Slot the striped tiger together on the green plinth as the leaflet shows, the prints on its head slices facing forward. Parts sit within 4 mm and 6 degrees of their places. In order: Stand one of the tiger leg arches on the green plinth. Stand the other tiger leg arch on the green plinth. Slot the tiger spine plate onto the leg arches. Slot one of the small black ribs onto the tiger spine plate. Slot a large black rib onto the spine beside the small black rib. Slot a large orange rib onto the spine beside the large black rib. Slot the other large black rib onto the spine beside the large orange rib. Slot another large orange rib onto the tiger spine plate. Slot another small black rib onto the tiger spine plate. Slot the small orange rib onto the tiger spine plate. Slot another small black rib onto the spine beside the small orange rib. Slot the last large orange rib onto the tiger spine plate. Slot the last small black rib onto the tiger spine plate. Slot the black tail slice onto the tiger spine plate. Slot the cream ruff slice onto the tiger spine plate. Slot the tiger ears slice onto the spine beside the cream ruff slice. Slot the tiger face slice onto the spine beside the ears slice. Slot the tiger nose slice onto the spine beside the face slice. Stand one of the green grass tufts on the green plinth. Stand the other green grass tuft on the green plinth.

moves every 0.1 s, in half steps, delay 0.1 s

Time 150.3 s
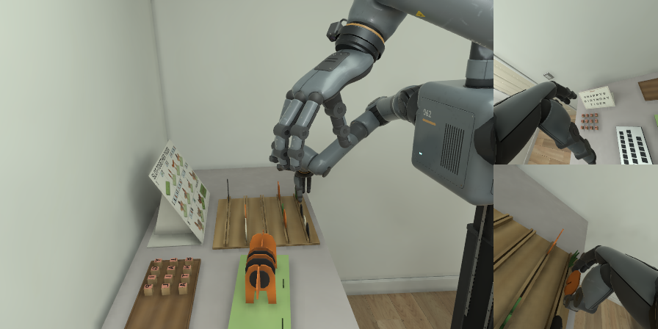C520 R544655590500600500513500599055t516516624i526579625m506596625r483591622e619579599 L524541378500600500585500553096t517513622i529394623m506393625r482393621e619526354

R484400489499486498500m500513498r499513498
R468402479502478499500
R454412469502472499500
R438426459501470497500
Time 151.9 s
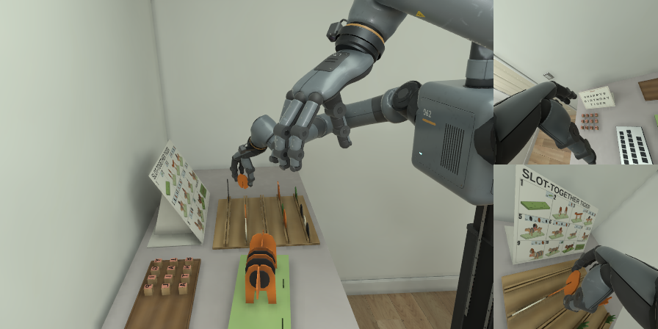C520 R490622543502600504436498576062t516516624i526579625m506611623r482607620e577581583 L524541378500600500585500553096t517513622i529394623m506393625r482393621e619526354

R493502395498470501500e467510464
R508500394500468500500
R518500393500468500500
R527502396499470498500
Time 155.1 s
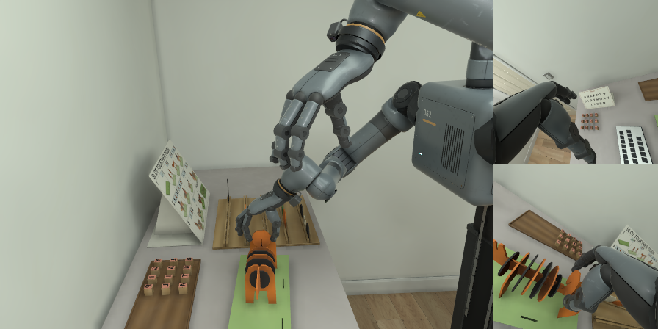C520 R505635476500600504403499523062t516516624i526579625m506611623r482607620e571609547 L524541377500600500585500553096t517513622i529394623m506393625r482393621e619526354

R500522500
R500522500
R500522500
R500520500
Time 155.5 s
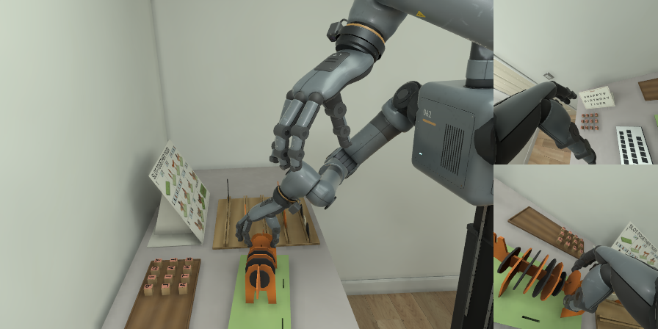C520 R504640476500600504403499524062t516516624i526579625m506611623r482607620e572610546 L524541377500600500585500553096t517513622i529394623m506393625r482393621e619526354

R500520500
R500522500
R500520500
R500512500
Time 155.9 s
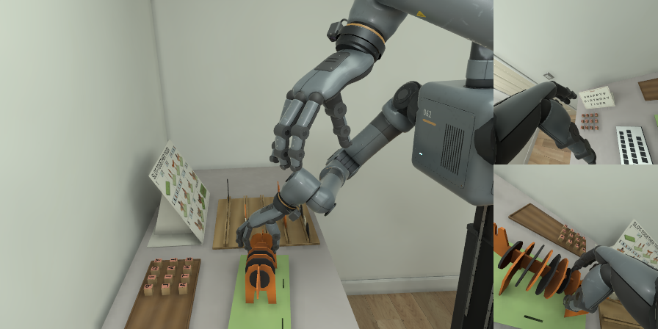C520 R504645476500600504403499524062t516516624i526579625m506611623r482607620e574611547 L524541378500600500585500553096t517513622i529394623m506393625r482393621e619526354

R500506500
hold
hold
hold
hold
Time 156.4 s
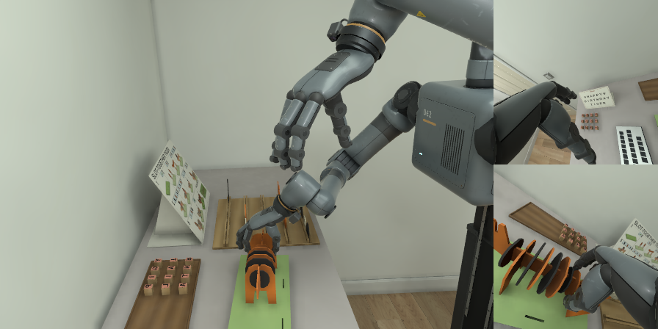C520 R504646476500600504403499524062t516516624i526579624m506611623r482607620e574611547 L524541377500600500585500553096t517513622i529394623m506393625r482393621e619526354

hold
Rt500502500i500499500m500502500r500502500
Rt500501500i500500501m500499500r500499500
Rt500499500i500501500m500499500r500501500
Rt500498500i500502500m500499500r500501500
Rt500497500i500502499r500503500
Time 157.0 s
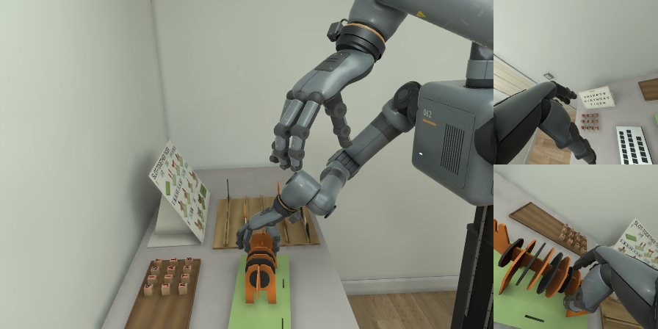C520 R504646476500600504403499524064t516515624i527580625m506611623r482607620e574611547 L524541377500600500585500553096t517513622i529394623m506393625r482393621e619526354

Rt500497500i500503500r500503500
Rt500486500i501512500m500499500r500500501
Rt501480500i502521500m500497501r500498501
Rt501483499i501516500m500497501
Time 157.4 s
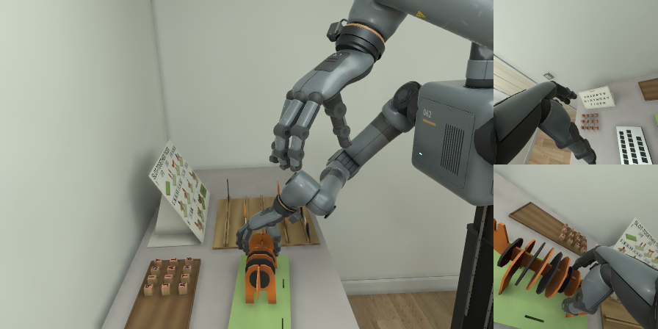C520 R504646476500600504403499524077t516506624i527589625m506611623r482610620e574611547 L524541377500600500585500553096t517513622i529394623m506393625r482393621e619526354

Rt501489499m500497501r500498501
Rt500495499i500503500
hold
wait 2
R500494500
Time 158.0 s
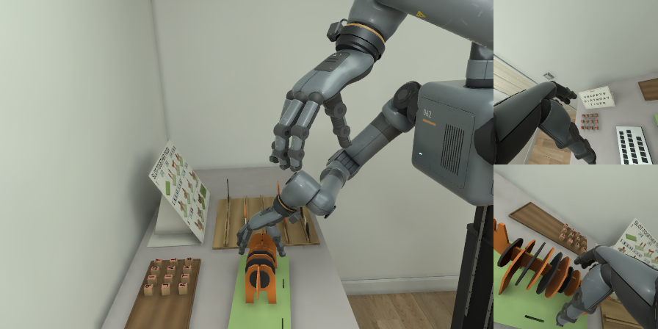C520 R504646476500600504403499524096t517490623i529603624m506607624r482607621e574611547 L524541377500600500585500553096t517513622i529394623m506393625r482393621e619526354

R500482500
R500462500
R500442500r500498500
R501438508500498500500r500497500
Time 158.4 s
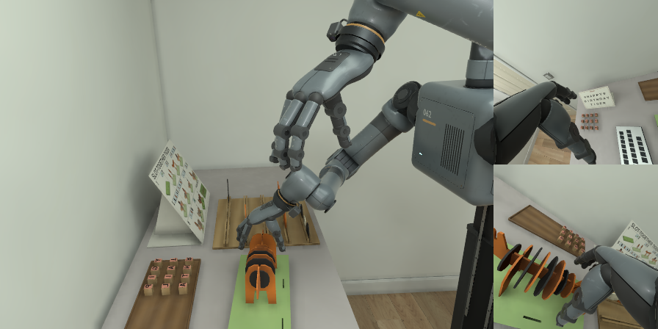C520 R504640476500600504403499524096t517490623i529603624m506607624r482607621e573611546 L524541378500600500585500553096t517513622i529394623m506393625r482393621e619526354

R499452523500494500500r500497500
R495470544500488500500m500498500
R491488562500476500500m500497500
R491498570500466500500m500497500e529480583
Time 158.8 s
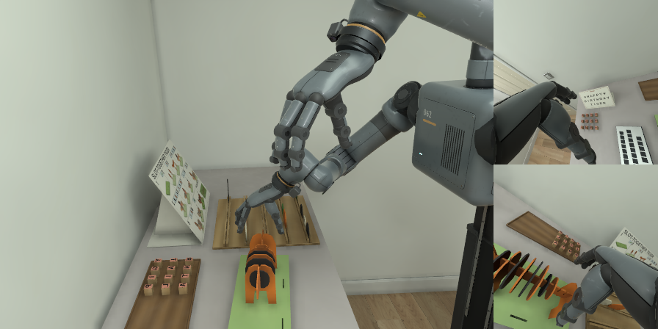C520 R504631482499600503401499517096t517490623i529603624m506606624r482604621e573609550 L524541377500600500585500553096t517513622i529394623m506393625r482393621e619526354

R493500570499464498500
R495500567499464498500
R494502565500462500500
R495504563500462500500
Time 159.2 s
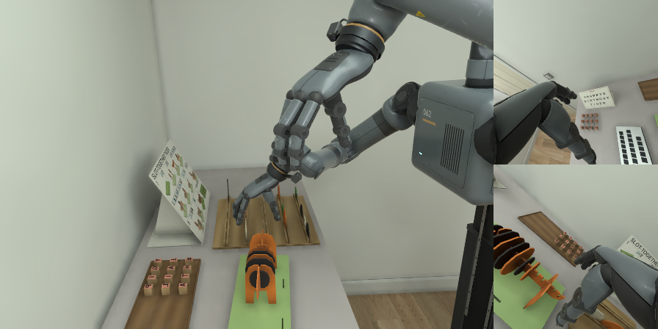C520 R502631497499600503401500490096t517490623i529603624m506604624r482604621e580604568 L524541378500600500585500553096t517513622i529394623m506393625r482393621e619526354

R498506566500464500500
R507506565497464499500
R515506565497464499500
R524506560500464500500
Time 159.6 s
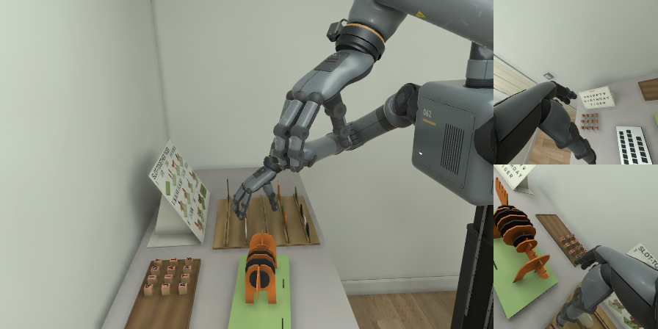C520 R502633512499600502407500462096t517490623i529603624m506604624r482604621e588597581 L524541378500600500585500553096t517513622i529394623m506393625r482393621e619526354

R533506555500464500500
R540506550499464498500
R548506543499464498500
R554506535499462498500
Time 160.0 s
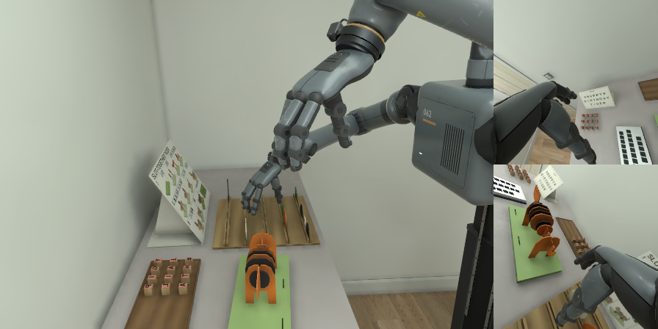C520 R510634523499600501421500438096t517490623i529603624m506604624r482604621e599586592 L524541378500600500585500553096t517513622i529394623m506393625r482393621e619526354

R558506529499462498500
R559506525499464498500
R561508520499464498500
R563512517499464498500
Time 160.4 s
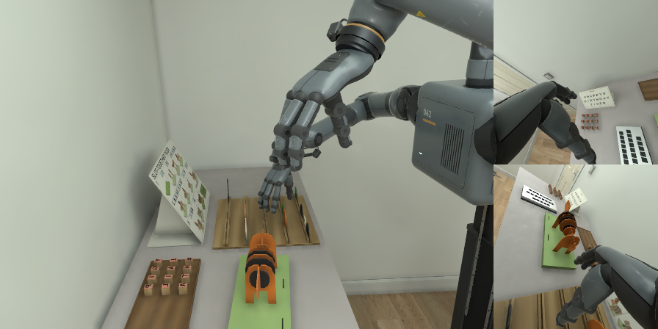C520 R522635529499600500442499419096t517490623i529603624m506604624r482604621e607574599 L524541378500600500585500553096t517513622i529394623m506393625r482393621e619526354

R561516518501462497500e522460510
R559522519501462497500e519472506
R554530518499464498500e522496503
R547542516499464498500e517516501
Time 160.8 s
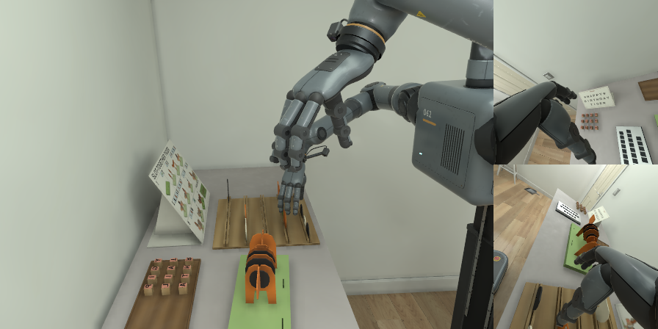C520 R535639533499600500467500406096t517490623i529603624m506604624r482604621e613566601 L524541377500600500585500553096t517513622i529394623m506393625r482393621e619526354

R538554513500468500500e505528496
R526556508500476500500
R512546504
R503530501502496499500
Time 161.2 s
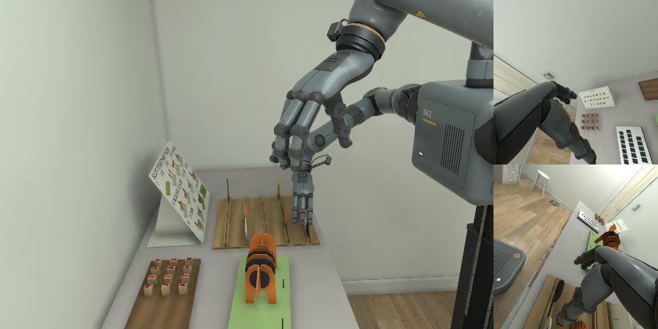C520 R543650536499600499487499401096t517490623i529603624m506604624r482604621e616570601 L524541378500600500585500553096t517513622i529394623m506393625r482393621e619526354

hold
hold
hold
hold
hold
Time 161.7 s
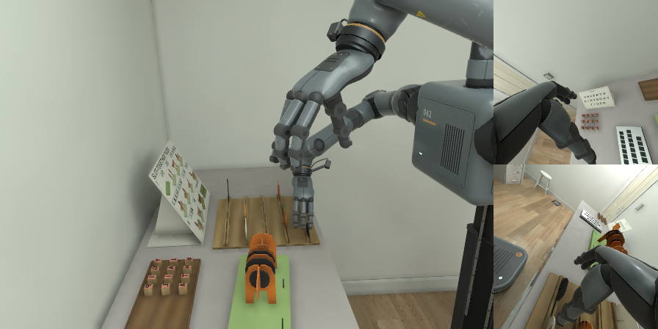C520 R543653536499600500487500401096t517490623i529603624m506604624r482604621e615573600 L524541378500600500585500553096t517513622i529394623m506393625r482393621e619526354

R501502502t500509501i499493500m500494500r500495500
R501504502t500514501i499488500m500488500r501490500
R500506500t500513500i499489500m500487500r501489500
R500506500499500498500t500510500i499489500m500488500r501489500
R500506500t500501500i500498500m500499500r501492500
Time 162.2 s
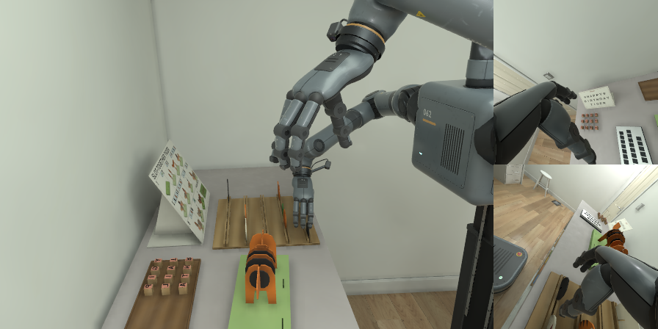C520 R543654536499600500487500401073t517503624i528592625m506593624r483594621e615574600 L524541378500600500585500553096t517513622i529394623m506393625r482393621e619526354

R500508500t500511500i499493500m500496500r501491500
R500524500t500503500i500498500r500499500
R499542498t500503500i500496500m500495500r500496500
R500544500i500500499m500499500
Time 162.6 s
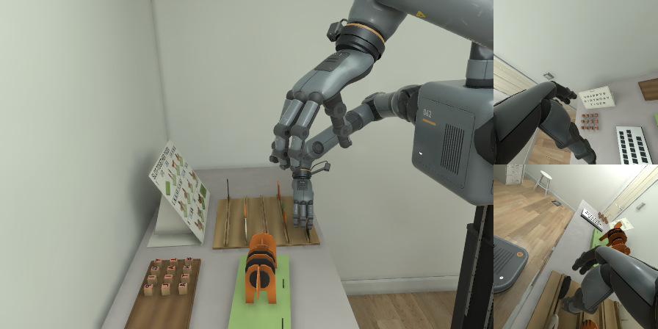C520 R543657536500600500487500401058t517511624i527584625m506587624r484585621e615576600 L524541378500600500585500553096t517513622i529394623m506393625r482393621e619526354

R500534500t500511499i500493500m500497500
R500518500t500501500i500499500
R500506500t500504499i500496500m500497500
Rt500495500i500502500
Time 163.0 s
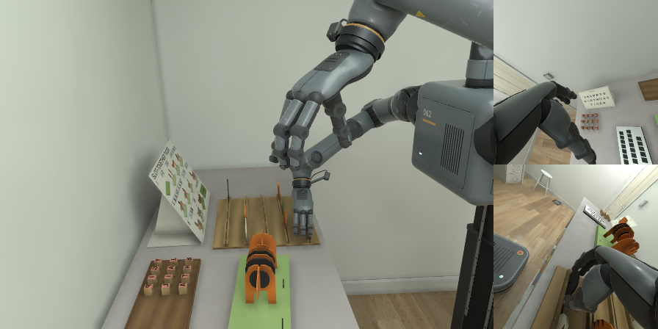C520 R543664536500600500487500401050t517516624i527581625m506584624r484582621e614581598 L524541378500600500585500553096t517513622i529394623m506393625r482393621e619526354

hold
Ri500502500
hold
hold
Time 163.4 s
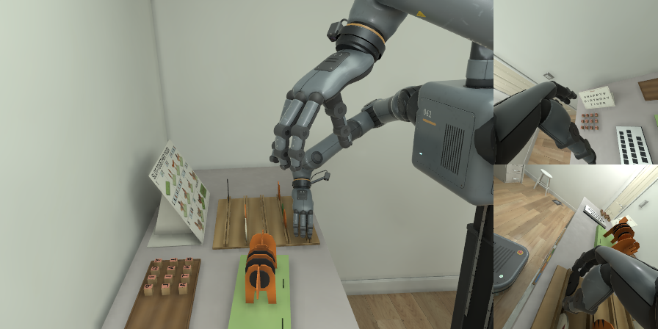C520 R543664536500600500487500401054t517512624i527582625m506582624r484582621e614581598 L524541378500600500585500553096t517513622i529394623m506393625r482393621e619526354

Rt500505500i500495500m500495500r500495500
hold
Rt500505500i500495500m500495500r500495500
Rt500499500i500499500m500495500r500496500
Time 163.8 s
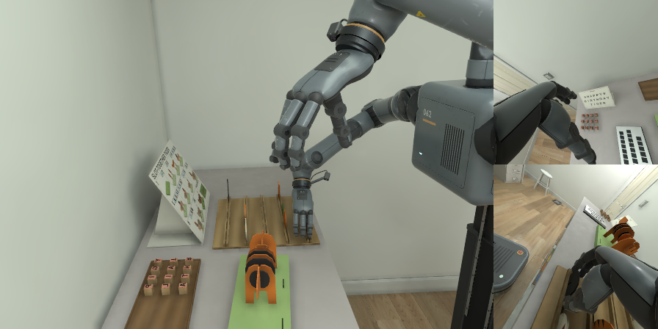C520 R543664536500600500487500401048t517515624i526579625m506579624r485579621e614581598 L524541378500600500585500553096t517513622i529394623m506393625r482393621e619526354

Rt500502500i500499500m500501500r500496500
Rm500502500
Rt500504500i500498500m500501500r500497500
hold
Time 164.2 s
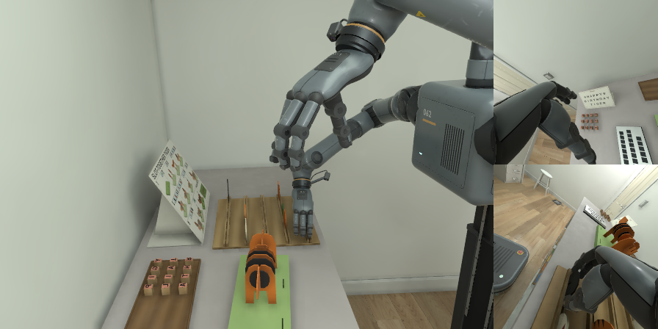C520 R543664536500600500487500401046t517515624i526579625m506577624r485574621e614581598 L524541378500600500585500553096t517513622i529394623m506393625r482393621e619526354

hold
Ri500497500
Rt501502500
hold
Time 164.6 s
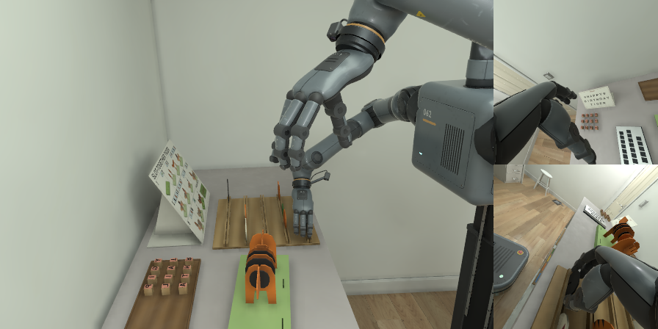C520 R543664536500600500487500401045t516516624i526579625m506577624r485572621e614581598 L524541378500600500585500553096t517513622i529394623m506393625r482393621e619526354

Rm500502501r500502500
hold
hold
Rm500502501r500502500
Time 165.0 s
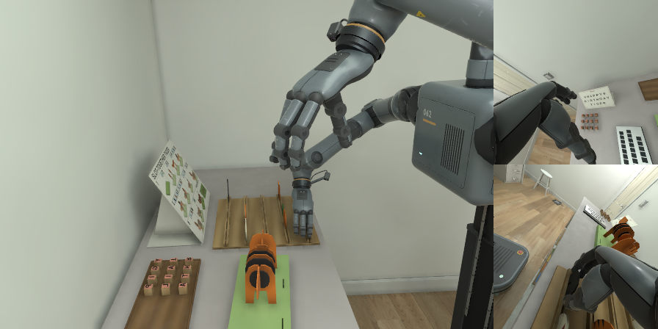C520 R543664536500600500487500401046t517515624i526578625m506578625r485574621e614581598 L524541378500600500585500553096t517513622i529394623m506393625r482393621e619526354

hold
Rm500502501r500502500
Rm500502500r500502500
Rm500502500r500502500
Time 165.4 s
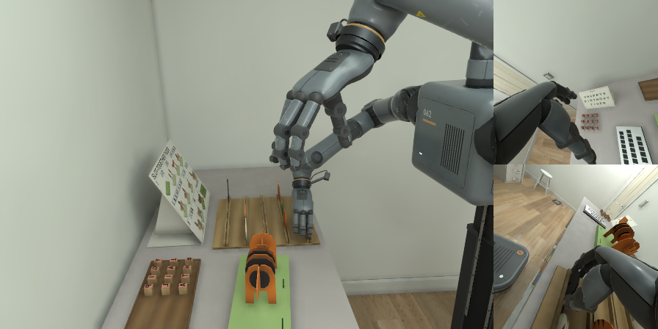C520 R543664536500600500487500401047t517515624i526578625m506580626r485575621e614581598 L524541378500600500585500553096t517513622i529394623m506393625r482393621e619526354

hold
hold
hold
R500486500m500514501r499513500
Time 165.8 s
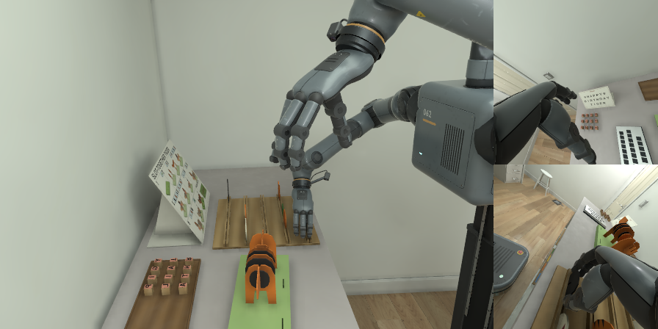C520 R543664536500600500487500401048t517515624i526578625m506582626r485577621e614581598 L524541378500600500585500553096t517513622i529394623m506393625r482393621e619526354

R500466500
R500440500m500514500r499513500
R499418496m500514499r499514499
R492402494m500514498r499514498
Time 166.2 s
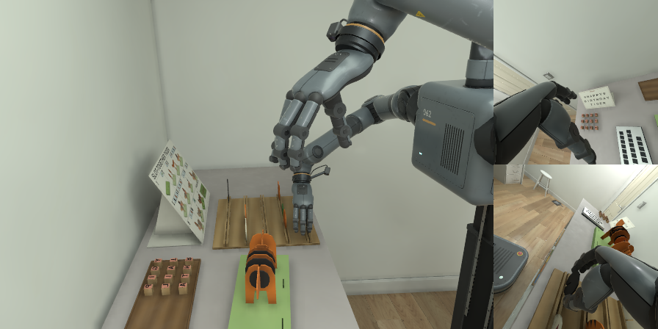C520 R542657536500600500487500401055t517515624i526578625m506596627r484590622e615576600 L524541378500600500585500553096t517513622i529394623m506393625r482393621e619526354

R484396489m500513497r499512498e492444509
R468402479e475464502
R455414473500504500500e465484497
R448440471500518500500e465494495
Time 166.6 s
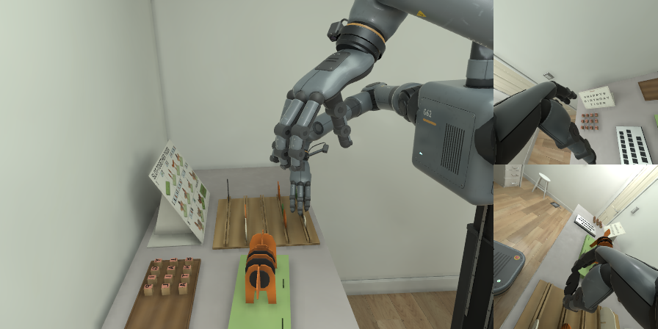C520 R539635533500600500487500401063t517515624i526578625m506612625r482605620e613565601 L524541378500600500585500553096t517513622i529394623m506393625r482393621e619526354

R450466470497530499500
R453484473498536501500
R460494475501538502500
R464498474501538502500
